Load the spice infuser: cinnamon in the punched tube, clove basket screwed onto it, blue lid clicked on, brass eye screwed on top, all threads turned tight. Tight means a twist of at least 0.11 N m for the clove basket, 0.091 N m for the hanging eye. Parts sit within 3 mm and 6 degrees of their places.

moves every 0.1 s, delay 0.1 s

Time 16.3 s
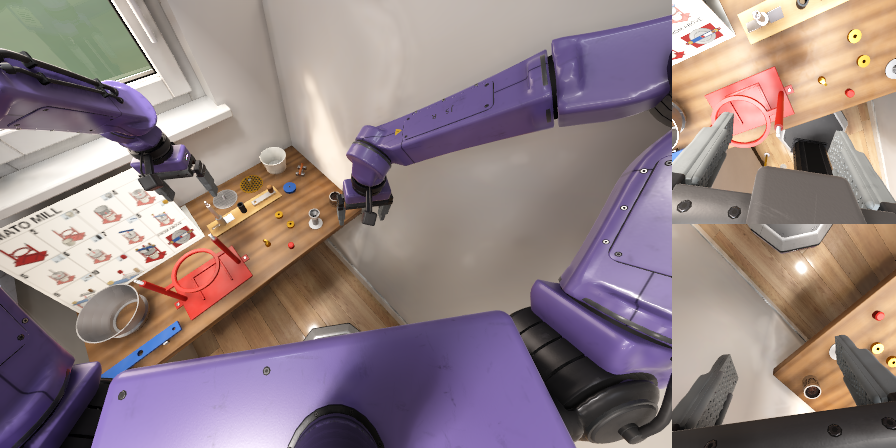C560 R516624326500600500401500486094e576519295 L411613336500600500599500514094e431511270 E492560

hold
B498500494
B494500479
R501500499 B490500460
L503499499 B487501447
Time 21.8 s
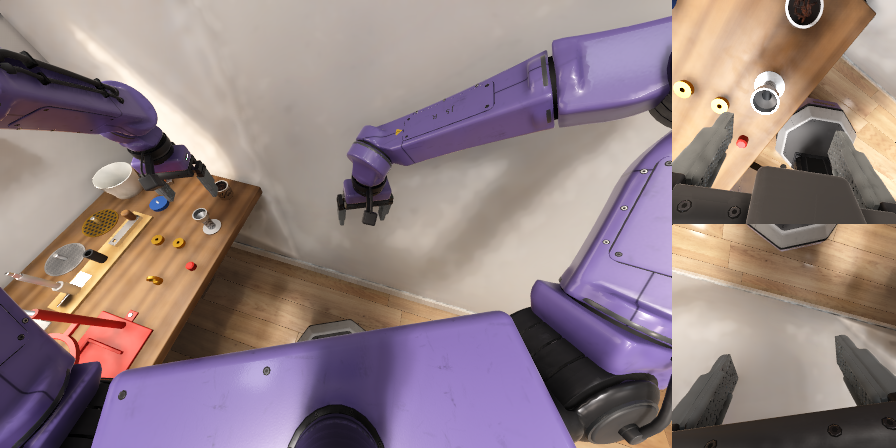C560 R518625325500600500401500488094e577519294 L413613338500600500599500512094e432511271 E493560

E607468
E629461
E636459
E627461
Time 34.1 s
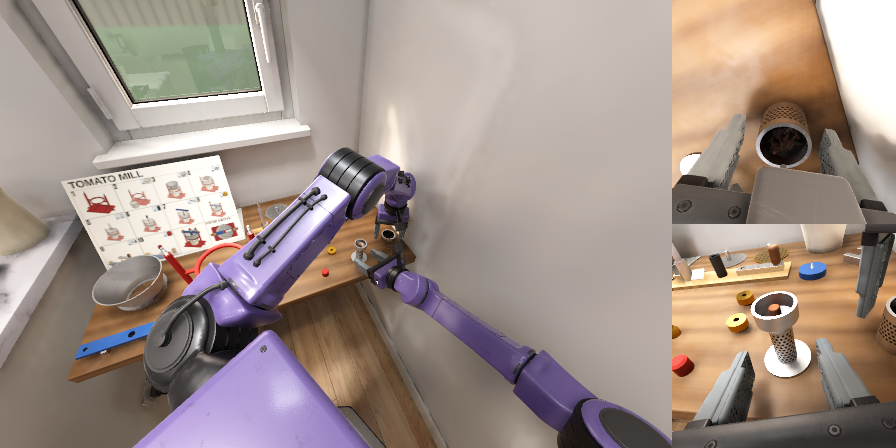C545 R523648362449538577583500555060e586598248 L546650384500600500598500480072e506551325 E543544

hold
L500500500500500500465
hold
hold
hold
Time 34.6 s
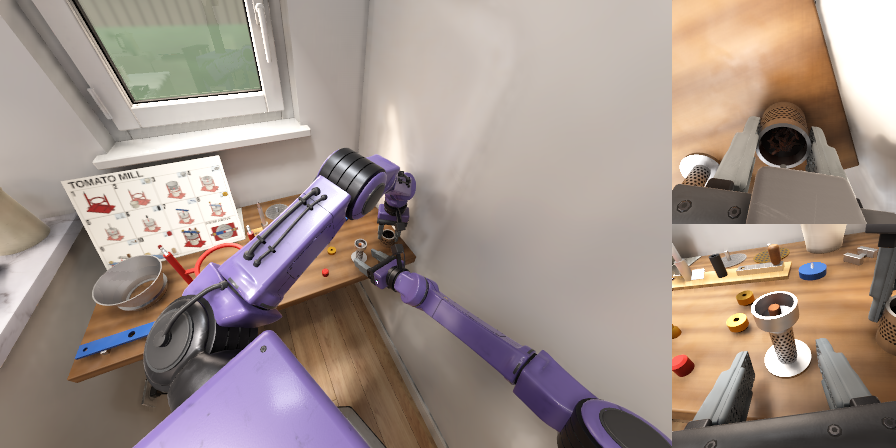C545 R523648362449538577583500555060e586598249 L546650384500600500598500480047e506552325 E543544

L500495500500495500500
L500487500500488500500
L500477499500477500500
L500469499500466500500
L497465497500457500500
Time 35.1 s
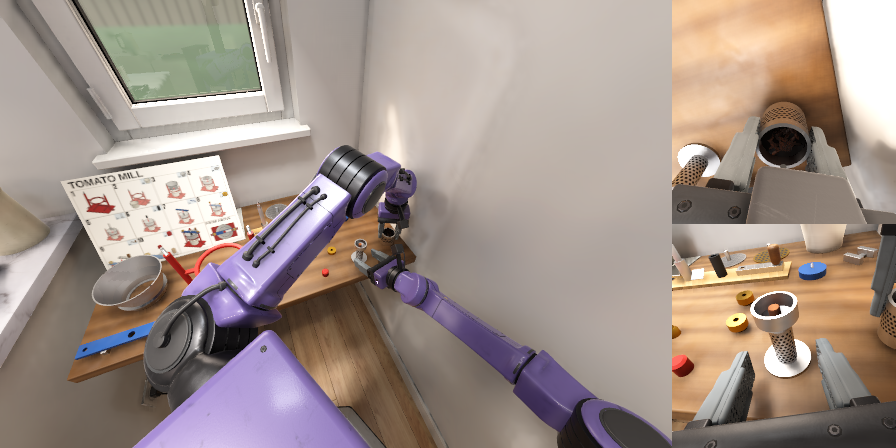C545 R523648362449538577583500555060e586598248 L546645384500600500600500497047e506548322 E543544

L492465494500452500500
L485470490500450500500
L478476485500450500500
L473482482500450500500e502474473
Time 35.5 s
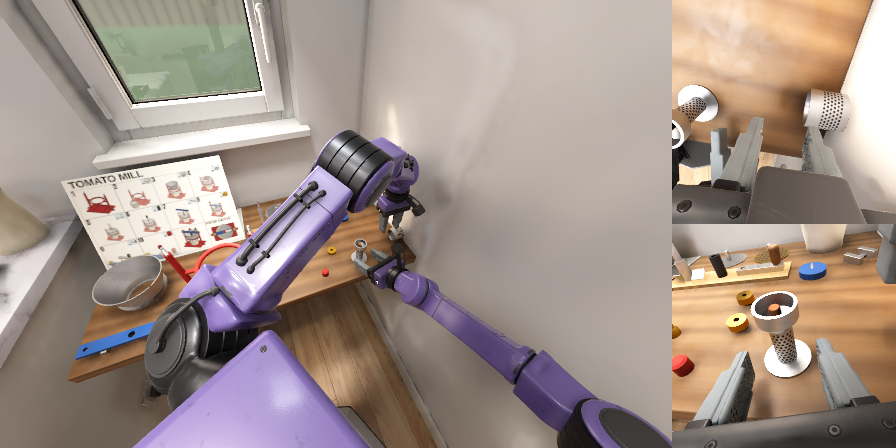C545 R523648362449538577583500555060e586599248 L543634382500600500586500551037e506539316 E543544

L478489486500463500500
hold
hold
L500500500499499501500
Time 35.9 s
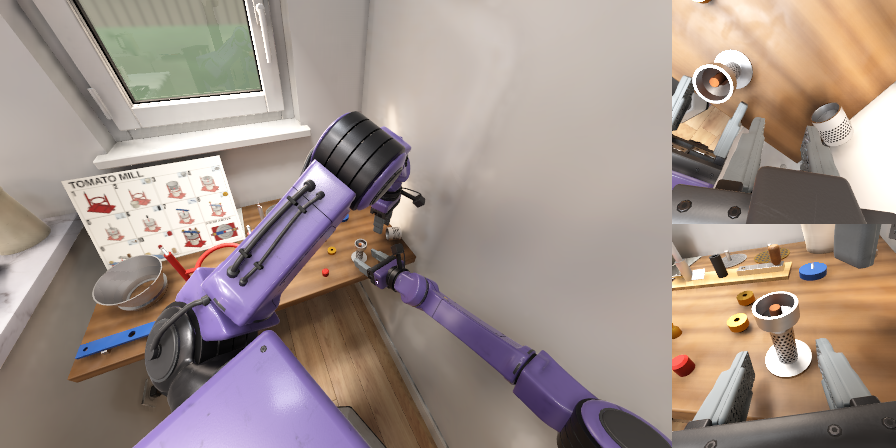C545 R523648362449538577583500555060e586599249 L536630378501600500559499580037e506534311 E543544

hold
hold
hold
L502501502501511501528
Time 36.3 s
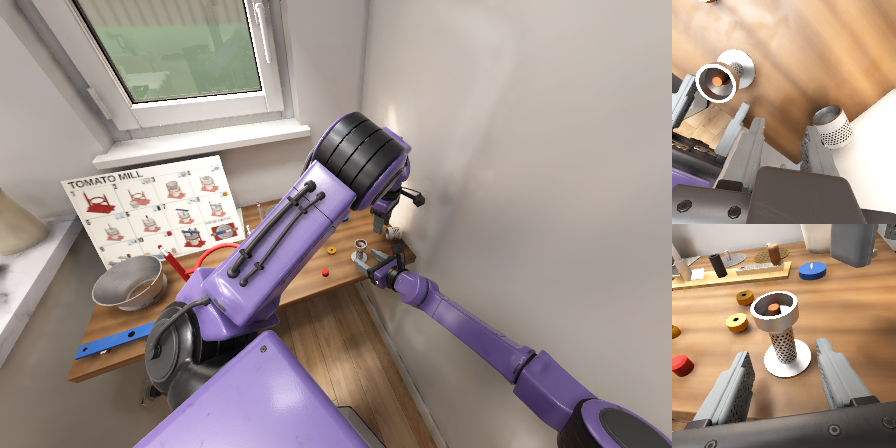C545 R523648362449538577583500555060e586598249 L536630378500600500559500581037e506535311 E543544

L504503505502523501500
L506504507503536502500
L507505509504544502500
L508505509504549503500
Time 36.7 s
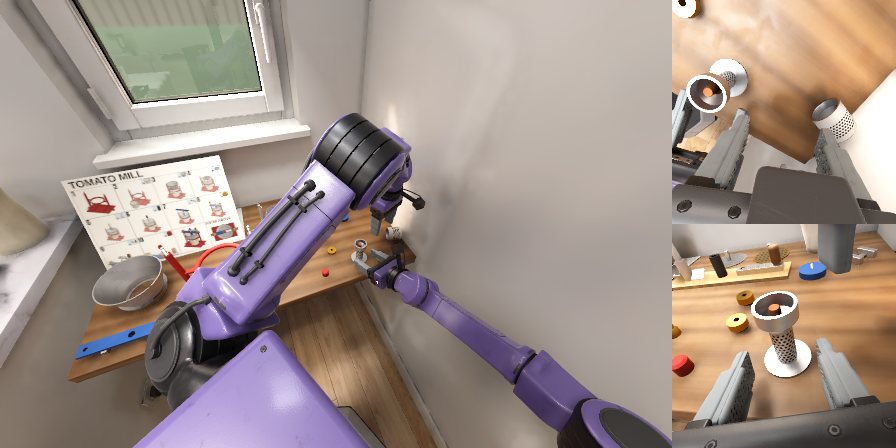C545 R523648362449538577583500555060e586598248 L538631379498600502579500561065e506536313 E543544

L509506510505551502500
L509506510505551501500
L510505511505551500500
L510505510505551499500
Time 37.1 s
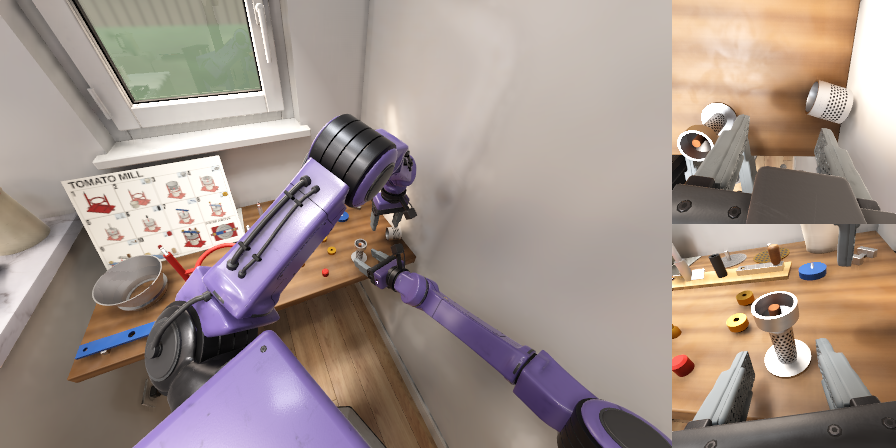C545 R523648362449538577583500555060e586598249 L541633383500600509600500505065e504536316 E543544

L511505509505552499500
L511506509505552498500
L511506509505552497500
L511506508504551496500
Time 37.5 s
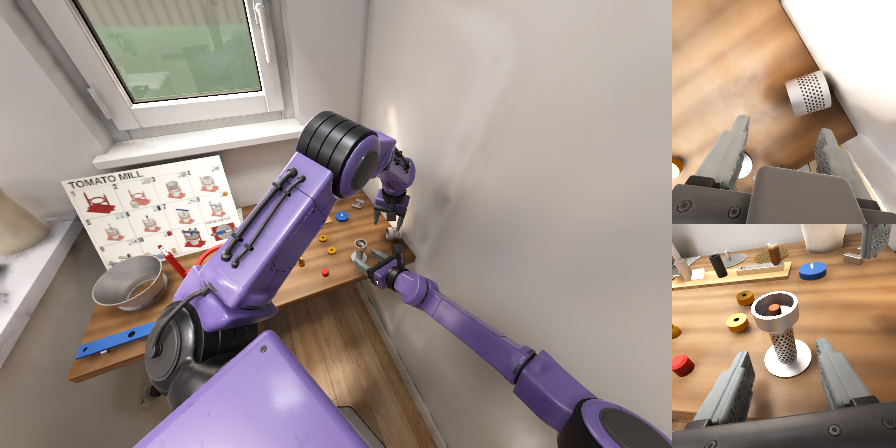C545 R523648362449538577583500555060e586598249 L544635386508599512585500447065e498537322 E543544

L510507508504551496500
L510507506503550495500
L509508505503547495500
L507509504502538496500
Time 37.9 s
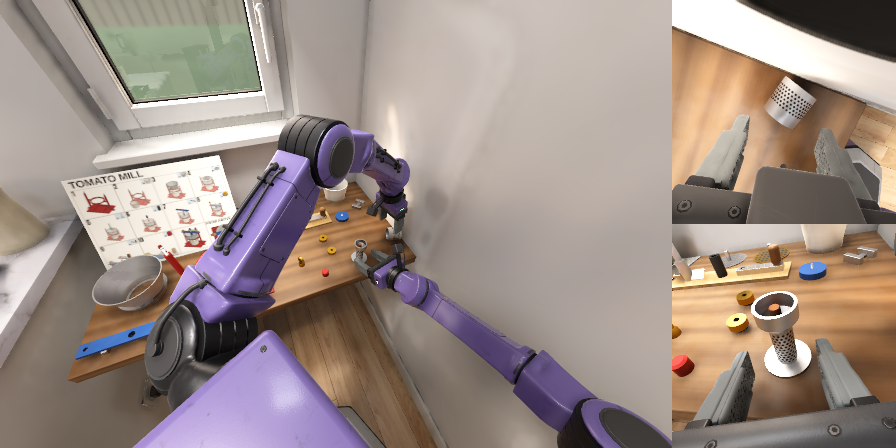C545 R523648362449538577583500555060e586598249 L548637389519598508539500408065e490541331 E543544

L505509503501529497500
L502507501500517498500
L501503501
L500501500
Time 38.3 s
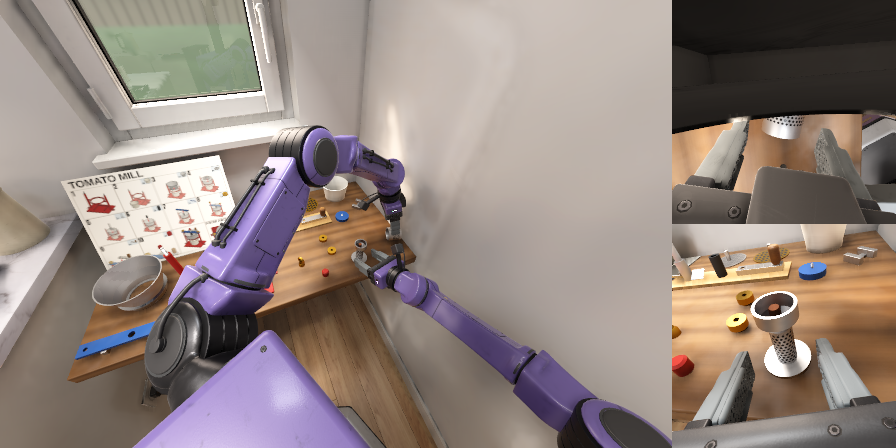C545 R523648362449538577583500555060e586598248 L550641390524597502507500400065e486546335 E543544

hold
hold
L502511500
L503522500500499500500
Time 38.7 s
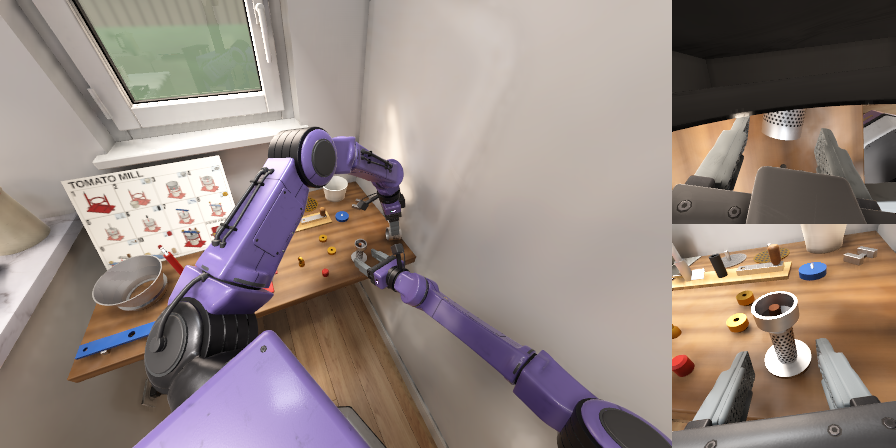C545 R523648362449538577583500555060e586598249 L550641390525597502507500400065e487546335 E543544

L504529500
L503527500500499500500
L502521500500499500500
L501516499
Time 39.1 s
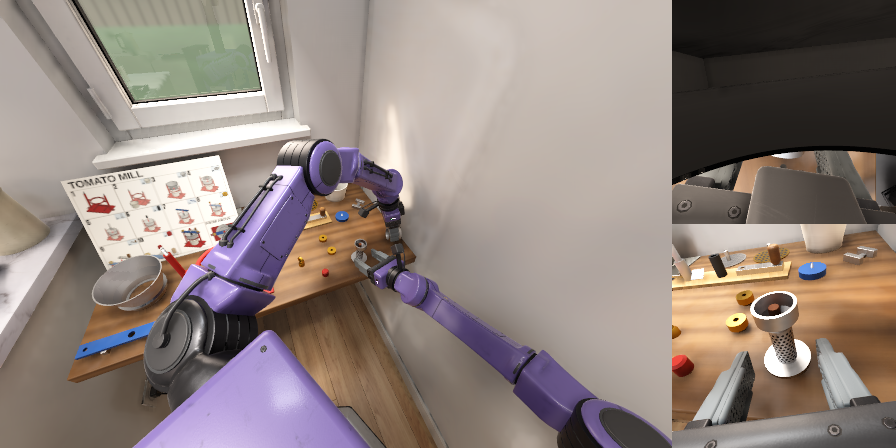C545 R523648362449538577583500555060e586598248 L551651390524597502508500400065e489552337 E543544

L501509500501499500500
hold
hold
hold
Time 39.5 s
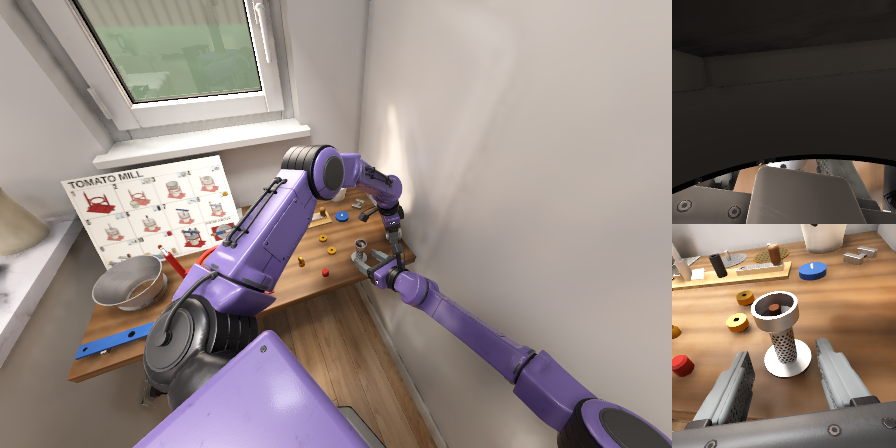C545 R523648362449538577583500555060e586598249 L551653390524597502509500400065e490554337 E543544

hold
hold
L500500500500500500472
hold
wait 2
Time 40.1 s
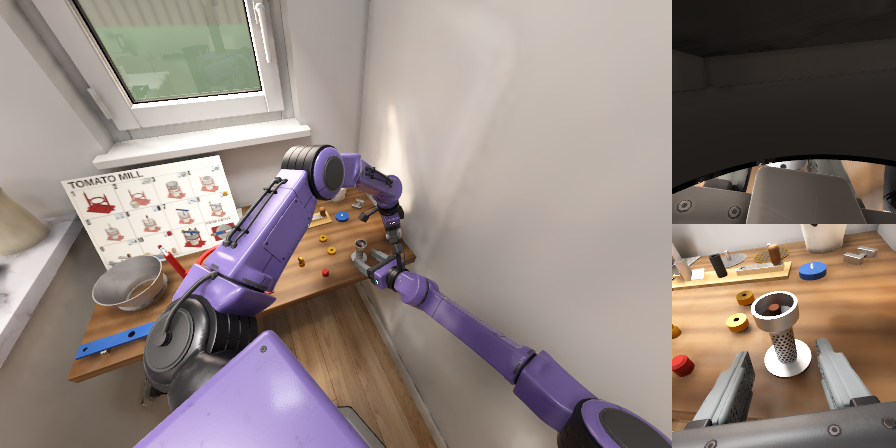C545 R523648362449538577583500555060e586598249 L551653390524597503509500400046e490554337 E543544

L500498500
L496491502500502500500
L490482504500505500500
L480480509500513500500
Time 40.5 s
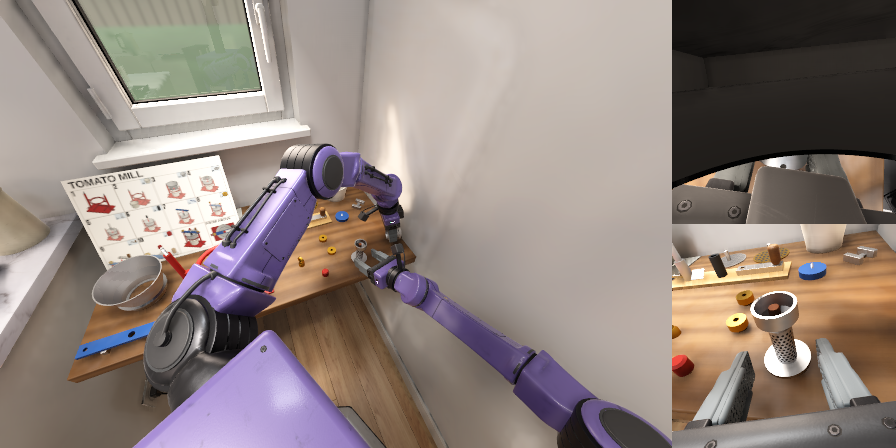C545 R523648362449538577583500555060e585598248 L550650390524597502507500400046e488552337 E543544

L471485512499523500500
L461493517499533500500
L454498520500539500500
L451501521500541500500
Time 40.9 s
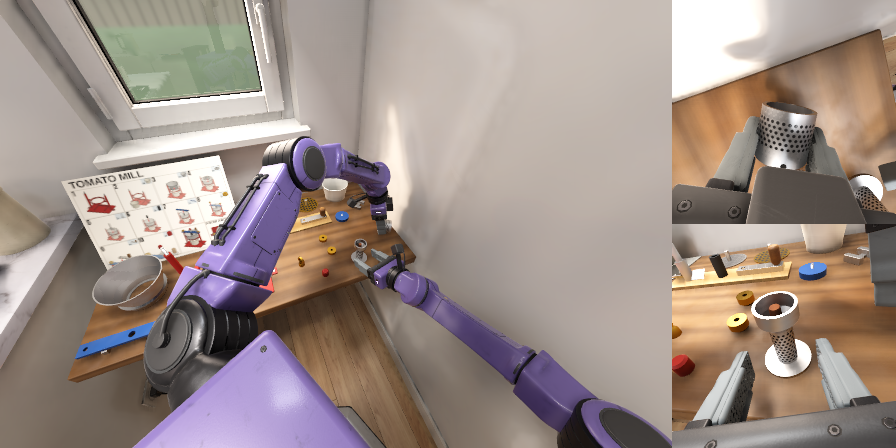C545 R523648362449538577583500555060e586598248 L538647396523597493474500404046e479554342 E543544

L452502520500540500500
L457505518500536500500
L465508515500530500500
L476512510500520500500
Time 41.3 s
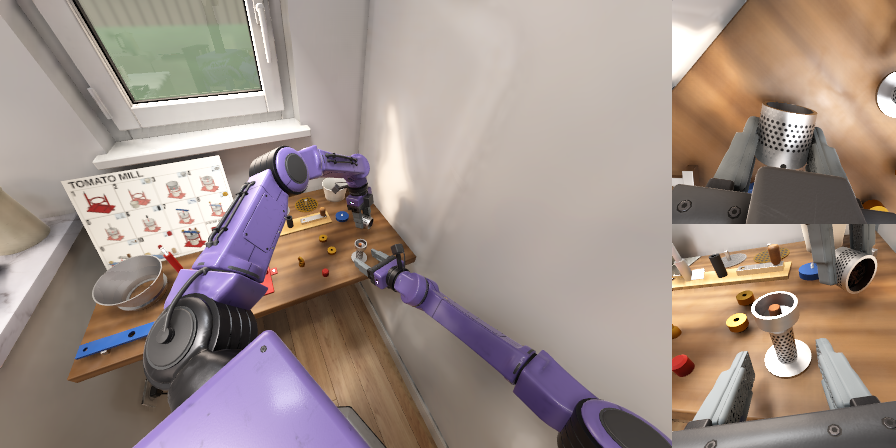C545 R523648362449538577583500555060e586598248 L522649403518597483432500426046e472562345 E543544

L486514506
L493512503501504501500
L498508501
L500505500
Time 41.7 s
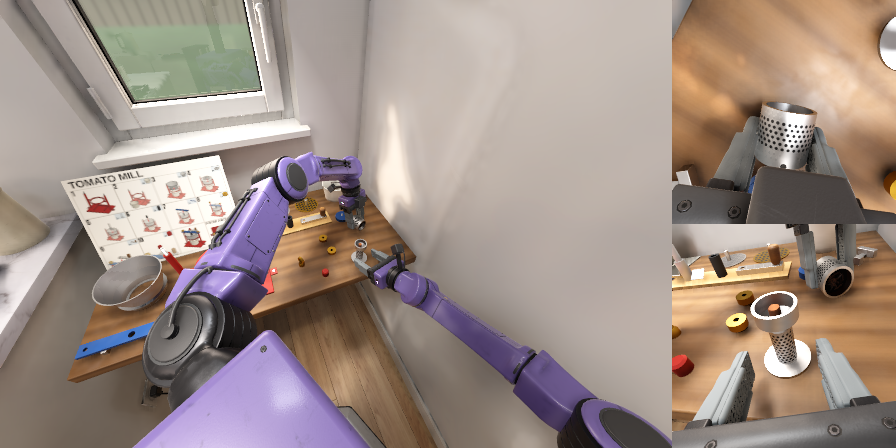C545 R523648362449538577583500555060e586598248 L519652404517597483428500430046e472566346 E543544

L501502500500500500500
hold
L500500500
hold
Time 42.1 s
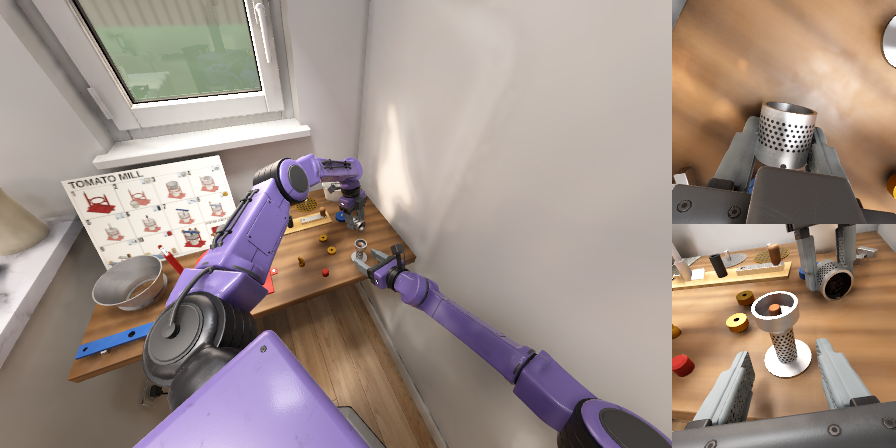C545 R523648362449538577583500555060e586598249 L519653404517597483428500431046e472567346 E543544

L500500500500500500520
hold
hold
hold
L500500499501500501500
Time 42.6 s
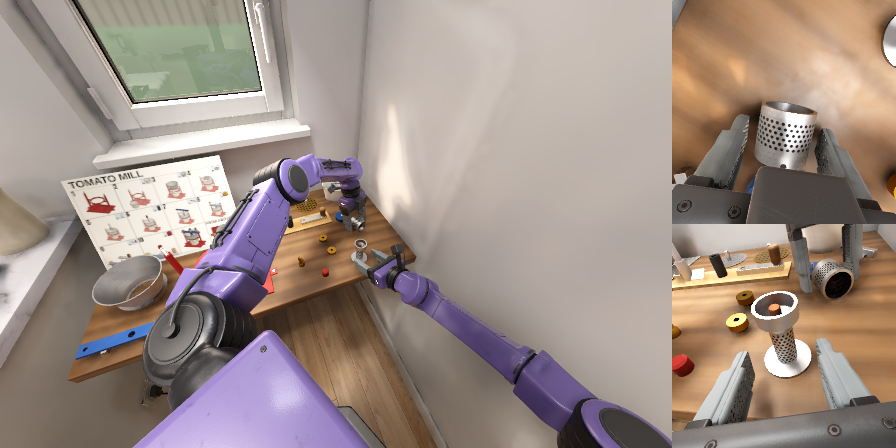C545 R523648362449538577583500555060e586598248 L519653404517597482428500431066e472567346 E543544

L501500499508500507500
L501500499516500515500
L501500499525500524500
L500499499531500530500e555462471
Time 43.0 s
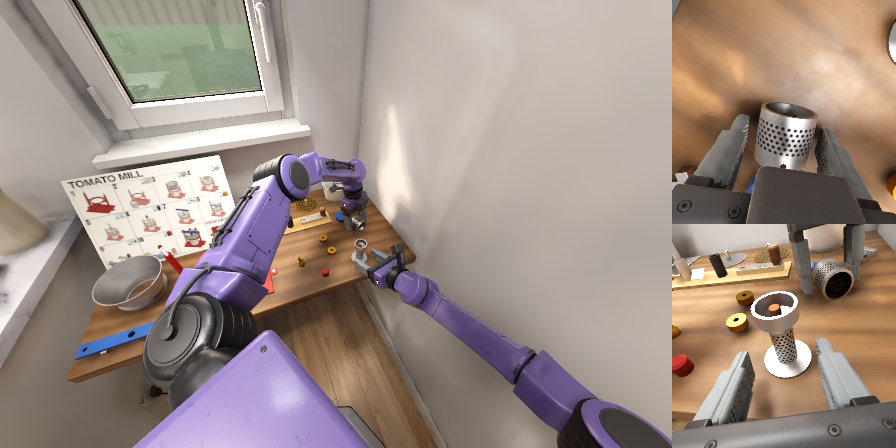C545 R523648362449538577583500555060e586598248 L520653403506600493428500430066e477559343 E543544

L499498500534500533500
L499497501535500534500
L499496501532500531500
L501496500528500526500
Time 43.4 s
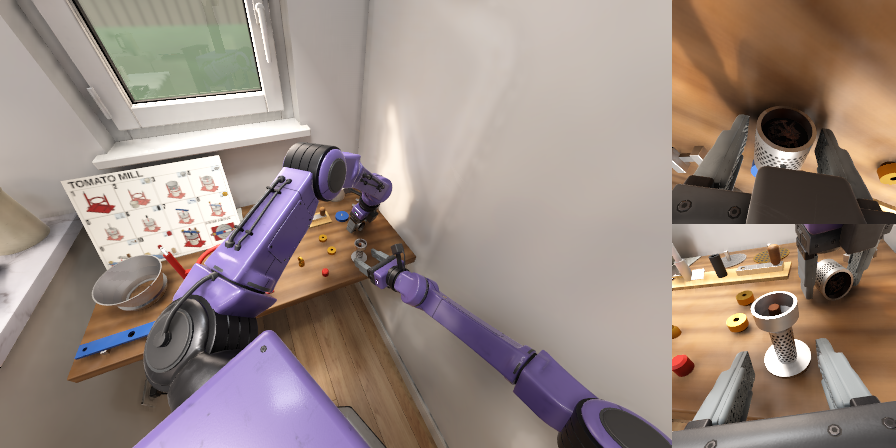C545 R523648362449538577583500555060e586598249 L519653404470590531428500430066e500553330 E543544

L501497500518500517500
L501498500510500509500
hold
L500500500
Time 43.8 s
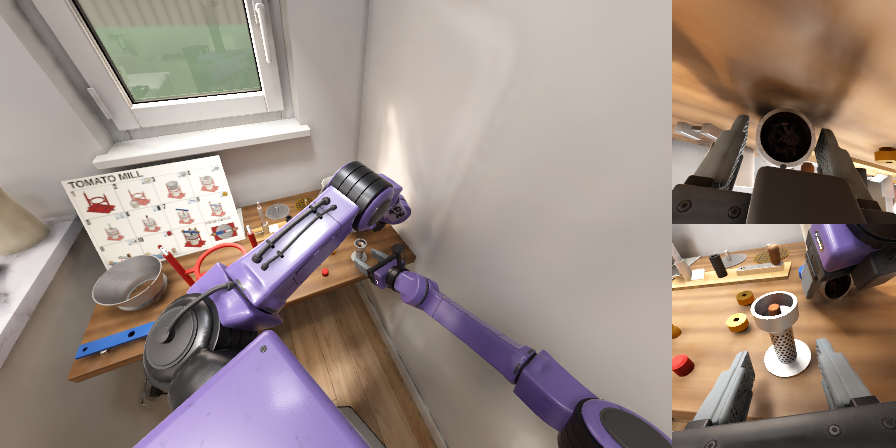C545 R523648362449538577583500555060e586598249 L520652404454574548428500430066e510557323 E543544

hold
L500500499499500500472
L500500499
hold
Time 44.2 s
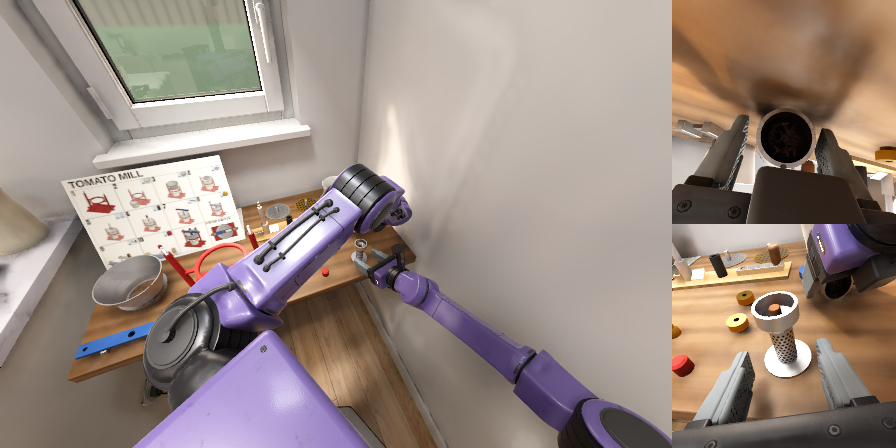C545 R523648362449538577583500555060e586598249 L519652404453574548428500430049e510557323 E543544

hold
L500502500
L501495500498499498500
L501488499495496494500
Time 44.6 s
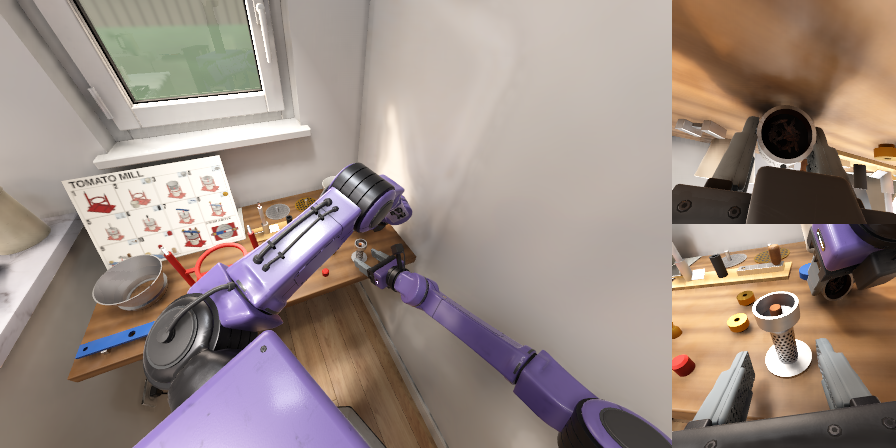C545 R523648362449538577583500555060e586598249 L520651404453575548428500430048e510557323 E543544

L502484498489491487500
L504486495482486479500
L507490495477482472500
L511492496475480466500
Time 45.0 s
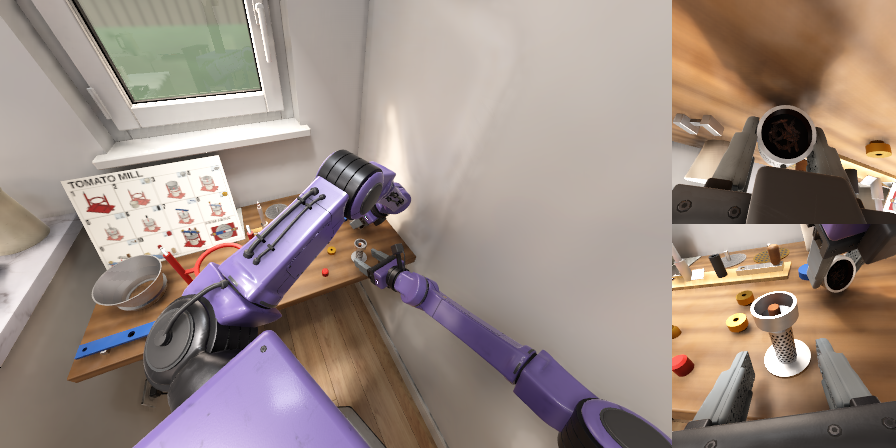C545 R523648362449538577583500555060e586598249 L520647403462587532437501423048e499551330 E543544

L514493498476479462500
L518493501478478460500
L520496503481478459500
L520501504484478458500
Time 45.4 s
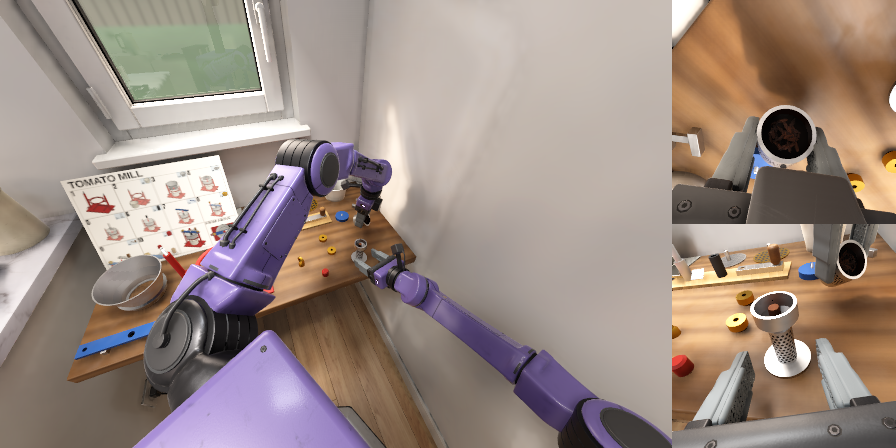C545 R523648362449538577583500555060e586598249 L526645402500600500458500409048e481553340 E543544

L519504505487478456500
L517506505489478456500
L514505504492479458500
L510505504495482463500
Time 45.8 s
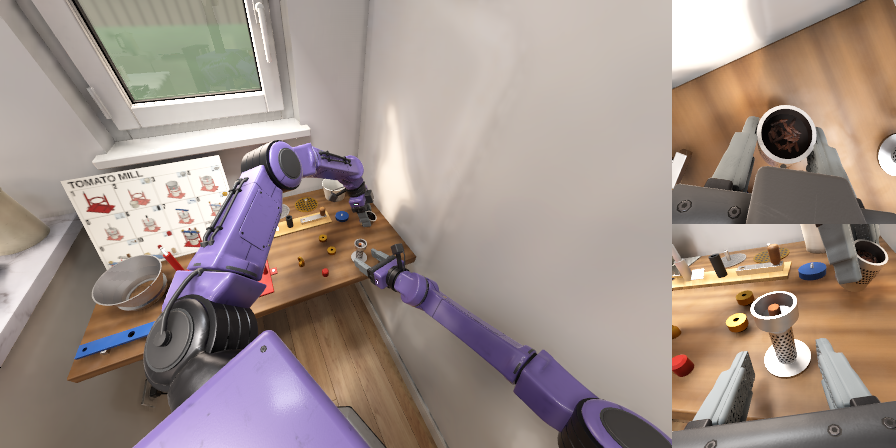C545 R523648362449538577583500555060e586598248 L532647403549587491482500402048e462560346 E543544

L506507503498486473500
L503511503499491484500
L502511502500496492500
L501509501
